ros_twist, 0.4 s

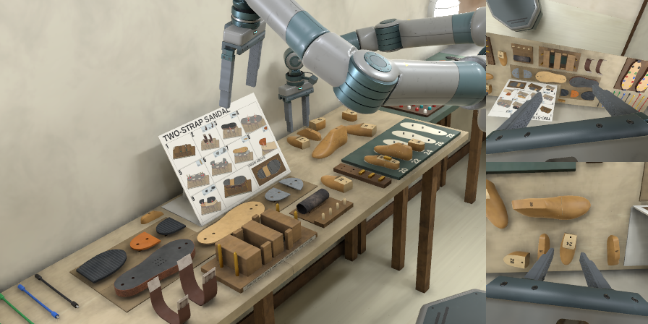R 781 -230 63, -2 1 -100, 46 89 0, 66. L 624 502 489, 20 0 -98, 0 100 0, 128. Base. Camera -22 1701 1001, 42 -78 -46, -89 -44 -8

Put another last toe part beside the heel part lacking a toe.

right_twist: {linear: {x: 0.005, y: 0.001, z: -0.012}, angular: {x: 0.00, y: 0.00, z: 0.00}}
right_gripper: {position: 0.066}
left_twist: {linear: {x: -0.001, y: -0.001, z: 0.001}, angular: {x: 0.00, y: 0.00, z: 0.00}}
left_gripper: {position: 0.128}
cmd_vel: {linear: {x: 0.000, y: 0.000}, angular: {z: 0.000}}
